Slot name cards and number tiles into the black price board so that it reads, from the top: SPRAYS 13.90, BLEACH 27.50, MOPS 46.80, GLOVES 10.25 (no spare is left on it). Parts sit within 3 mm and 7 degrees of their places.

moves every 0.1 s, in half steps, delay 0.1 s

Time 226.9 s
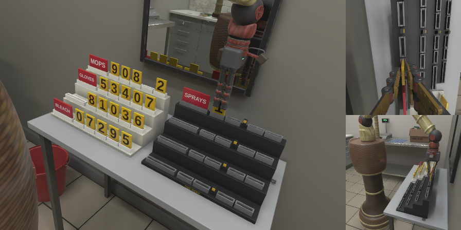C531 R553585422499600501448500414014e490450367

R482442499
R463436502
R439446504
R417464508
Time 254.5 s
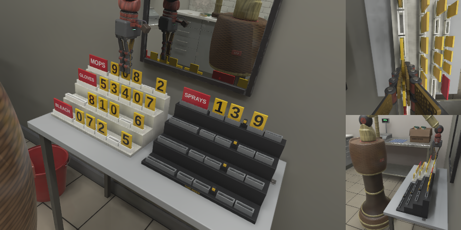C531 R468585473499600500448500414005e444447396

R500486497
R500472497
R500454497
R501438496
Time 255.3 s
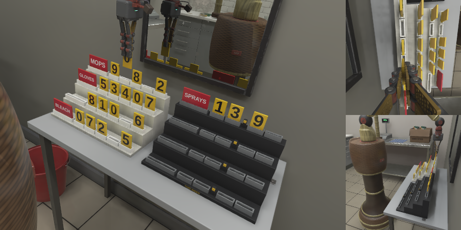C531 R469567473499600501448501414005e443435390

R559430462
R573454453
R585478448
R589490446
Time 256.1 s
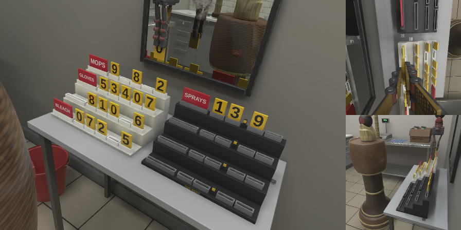C531 R499551455499600501448500414005e456425375

R592496443
R591498442
R588498442
R589498443
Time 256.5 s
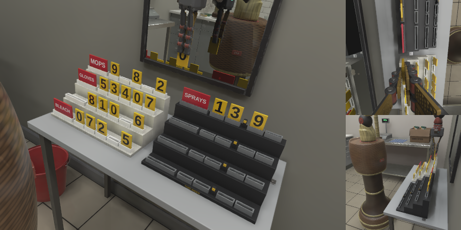C531 R521552441499600501448500414005e466426370

R589498443
R589498443
R589498443
R589496443499500499500
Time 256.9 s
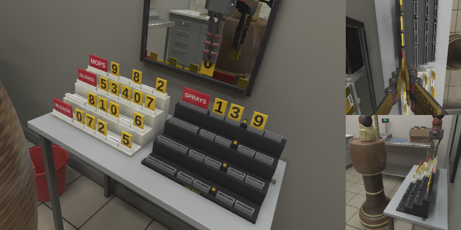C531 R538552431499600501448500414005e476429364

R589498443
R589496443
R589498443
R588498442
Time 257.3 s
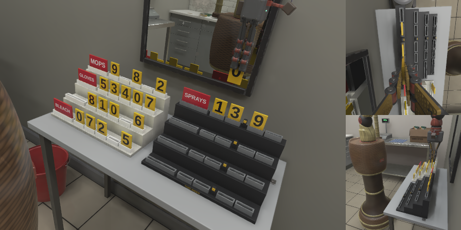C531 R561552418498600501448500414005e487434359

R588502442
R585508445
R577528451
R566548457
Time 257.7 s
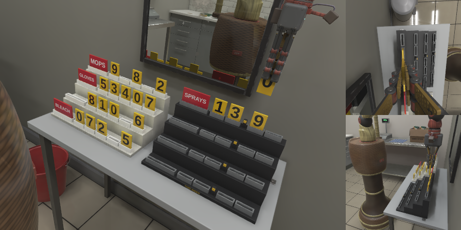C531 R580553406498600501448500414005e498443354

R547568469500500497500
R529576480
R512570490
R501554496
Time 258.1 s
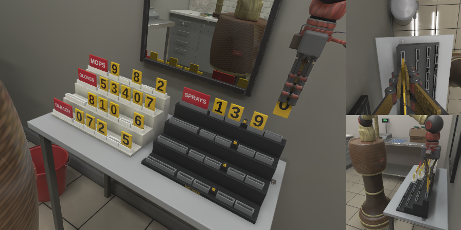C531 R592568398498600501448500414005e506457352

R496536499
R494520500
R496506502
hold
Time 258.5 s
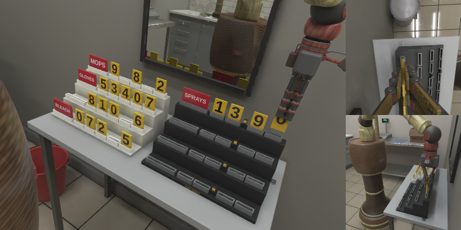C531 R593577398499600501448500414005e508463352

R497496500
hold
hold
hold
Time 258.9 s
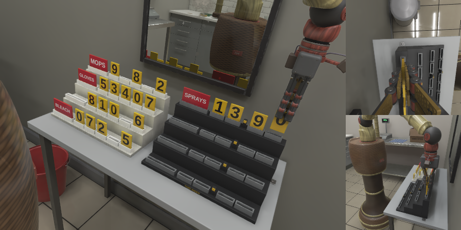C531 R593578398499600501448500414005e508463352

R494494500
R493494502
hold
R494496500
hold
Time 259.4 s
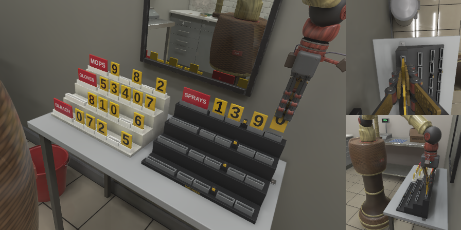C531 R593577398499600501448500414005e508463353

hold
R496504502
R496512502
R494516500
R496514499
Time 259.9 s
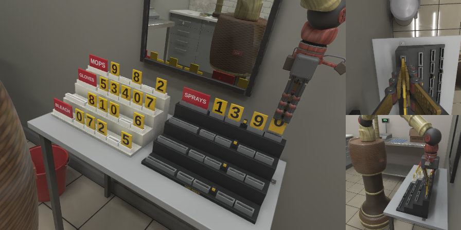C531 R593580398499600501448500414005e508464353

R496516499
R496518499
R496514499
R497510500
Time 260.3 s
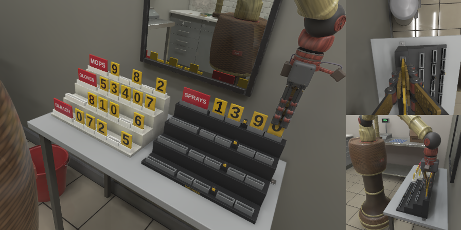C531 R593584398499600501448500414005e509467353

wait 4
R496498499
hold
hold
R496498499497500500510
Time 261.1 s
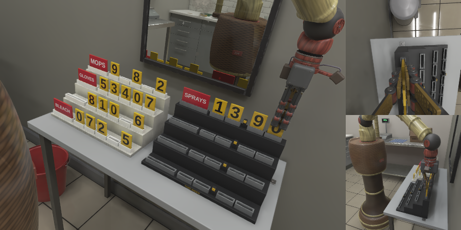C531 R593585398499600501448500414005e509468353

R496498499497500500508
R497498500500500500500
hold
R496498499
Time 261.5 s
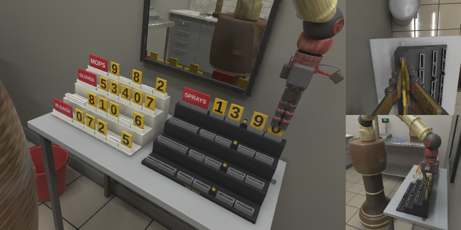C531 R593585398499600500448499414007e509469354

hold
R494488500500500500516
R494478500
R490460502
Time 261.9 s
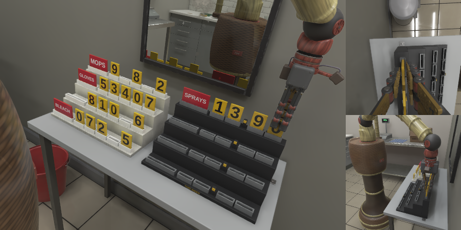C531 R593585398499600500448499414014e509469354

R476442505
R454434512
R429442519
R409458526
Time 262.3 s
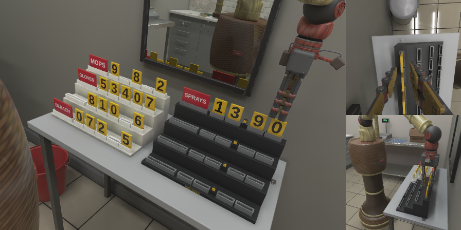C531 R590577399499600500448500414029e505458354

R400476530
R397490530
R397498530
R395504529
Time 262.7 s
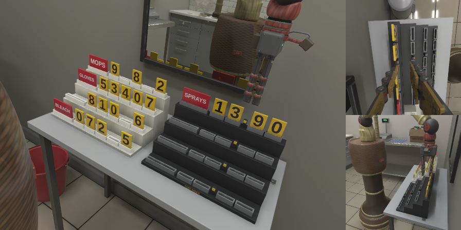C531 R570570405499600500448500414030e493443356

R395508529
R395512529
R397512528
R397514528
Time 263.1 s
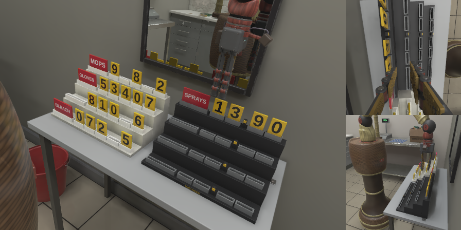C531 R545572413499600500448500414030e482435361

R398516529
R399516527
R399516527
R399516527501500501500
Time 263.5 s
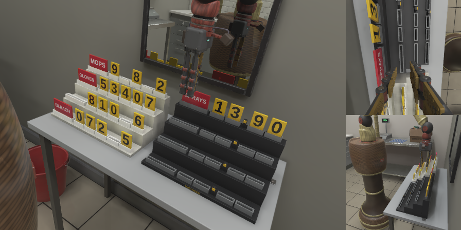C531 R525576419499600500448499414030e472431365

R398516526
R399514527
R399514527
R399514527
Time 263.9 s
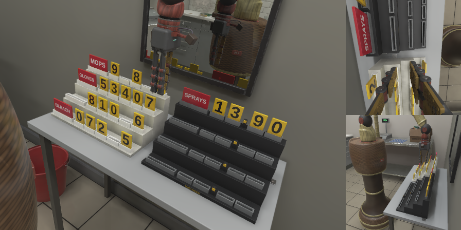C531 R500580426500600500448500414030e461430371

R399516527
R399516527
R399516527
R398516526
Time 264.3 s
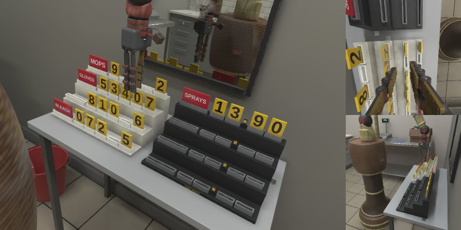C531 R478584433500600500448500414030e450430377

R398516526503500503500
R399516527
R401518526
R402520527
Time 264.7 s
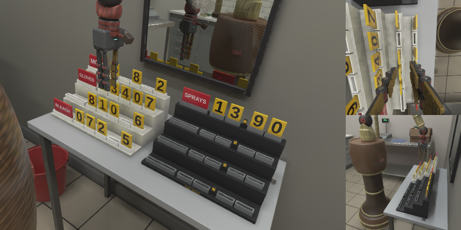C531 R455588440499600500448500414030e439432382

R402522527
R402526527
R401530526
R408534524501498501500
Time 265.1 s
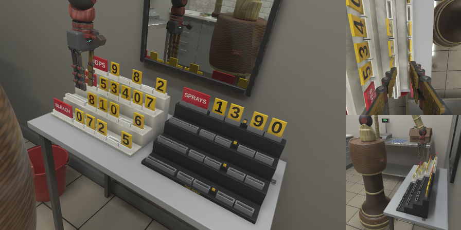C531 R434594446499600500448500414030e426437389

R416540524
R432544519
R453542514
R473536506
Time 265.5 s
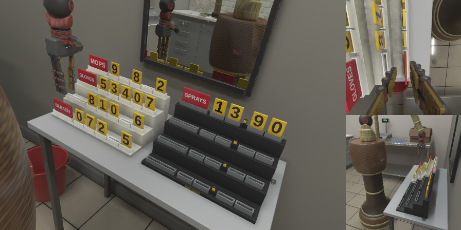C531 R415604452500600500449500414030e415445395

R489524501
R497512497
hold
hold
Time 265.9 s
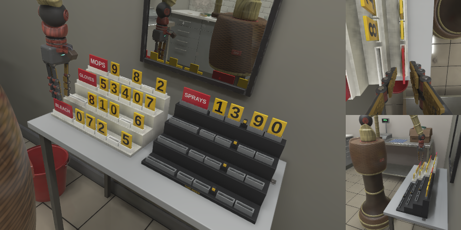C531 R411610453499600501449500414030e413450397

hold
R501498499
hold
R503506497
R503518494500502497500
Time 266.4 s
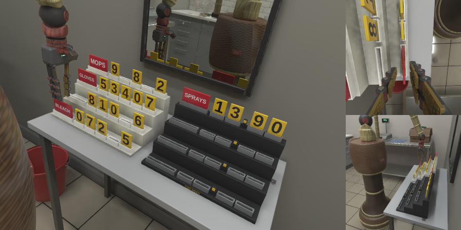C531 R412610453499600501449500414030e413451398

R503534494
R500542497500500500488
R501536499
R501522496
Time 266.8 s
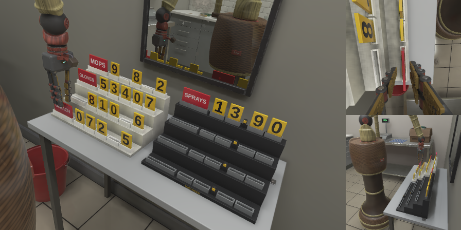C531 R412618453500600500448500414030e413457400

R501506496
R500498497
hold
R499496499500500500482
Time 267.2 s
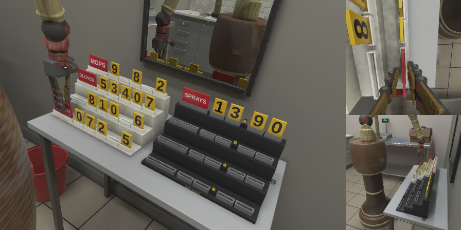C531 R412621453500600500448500414018e413459401

hold
hold
hold
hold
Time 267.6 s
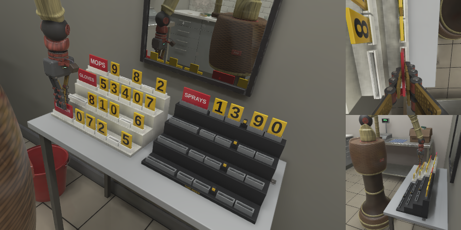C531 R412621453500600500448500414005e413459401

hold
R501494496
R500484497
R500470497
